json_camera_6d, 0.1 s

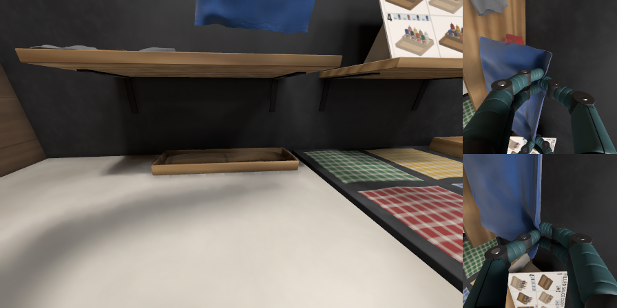R 134 -434 223, -10 14 99, -5 -99 13, 0, tips 0 -8 145, 12 6 146, -12 4 146. L -24 -429 209, -9 14 99, -6 -99 14, 0, tips 0 8 145, 12 -3 147, -12 -4 147. Base. Head -5 22. Camera 249, 0 -93 -38
{"right": {"position": [0.134, -0.434, 0.223], "rotation": [-0.994, 0.037, -0.104, -0.051, -0.990, 0.133], "gripper": 0.000, "thumb": [0.000, -0.008, 0.145], "index": [0.012, 0.006, 0.146], "middle": [-0.012, 0.004, 0.146]}, "left": {"position": [-0.024, -0.429, 0.209], "rotation": [-0.994, 0.046, -0.097, -0.059, -0.989, 0.135], "gripper": 0.000, "thumb": [0.000, 0.008, 0.145], "index": [0.012, -0.003, 0.147], "middle": [-0.012, -0.004, 0.147]}, "base": [0.000, 0.000, 0.000], "head": [-0.088, 0.386]}

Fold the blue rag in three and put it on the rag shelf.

{"right": {"position": [0.136, -0.433, 0.224], "rotation": [-0.994, 0.036, -0.099, -0.049, -0.989, 0.136], "gripper": 0.000, "thumb": [0.000, 0.015, 0.131], "index": [0.012, -0.014, 0.136], "middle": [-0.012, -0.014, 0.136]}, "left": {"position": [-0.027, -0.430, 0.209], "rotation": [-0.994, 0.048, -0.101, -0.062, -0.989, 0.136], "gripper": 0.000, "thumb": [0.000, -0.016, 0.131], "index": [0.012, 0.018, 0.135], "middle": [-0.012, 0.016, 0.136]}, "base": [0.000, 0.000, 0.000], "head": [-0.087, 0.386]}
